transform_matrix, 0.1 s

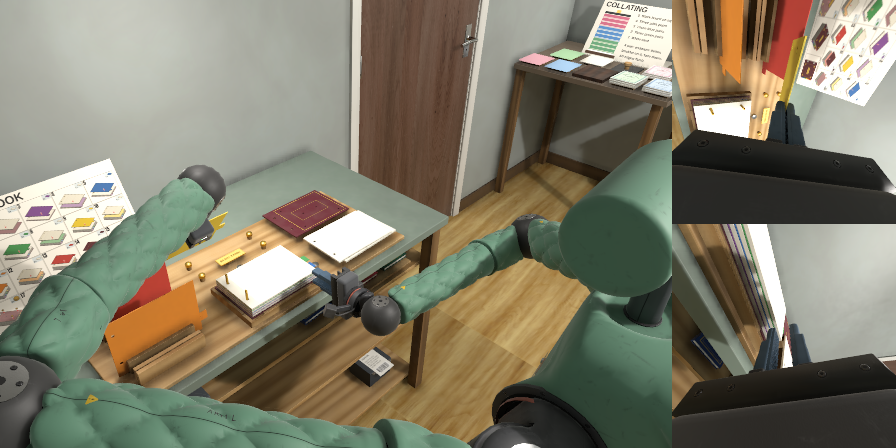R 744 -70 872, 100 -1 -7, 7 0 100, 17. L 864 209 1075, 61 1 -79, 79 0 61, 1. Base. Camera -32 616 1733, 60 -57 -56, -70 -72 -1
right matrix: 0.015 0.069 0.998 0.744 1.000 0.002 -0.015 -0.070 -0.003 0.998 -0.069 0.872; gripper: 0.017
left matrix: -0.008 0.791 0.612 0.864 1.000 0.004 0.007 0.209 0.003 0.612 -0.791 1.075; gripper: 0.001
base: 0.000 0.000 0.000

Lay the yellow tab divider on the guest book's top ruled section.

right matrix: 0.014 0.049 0.999 0.746 1.000 0.002 -0.014 -0.129 -0.003 0.999 -0.049 0.863
left matrix: -0.003 0.673 0.740 0.845 1.000 0.000 0.003 0.178 0.002 0.740 -0.673 1.064; gripper: 0.000
